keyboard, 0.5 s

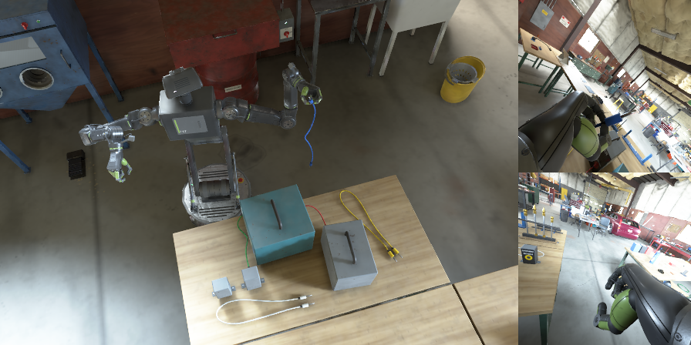R -739 1672 972, 26 91 -32, -26 -25 -93, 16, tips 17 25 106, 17 68 107, 6 44 74, -10 40 66, -21 39 59. L 160 1486 1226, -4 14 -99, -99 13 6, 0, tips 16 -37 106, 19 -54 108, 6 -45 62, -10 -43 55, -22 -42 51. Base. Camera 2040, -5 86 51, 100 6 0

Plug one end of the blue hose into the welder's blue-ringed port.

R> a3 w1 L> a3 r1 w1
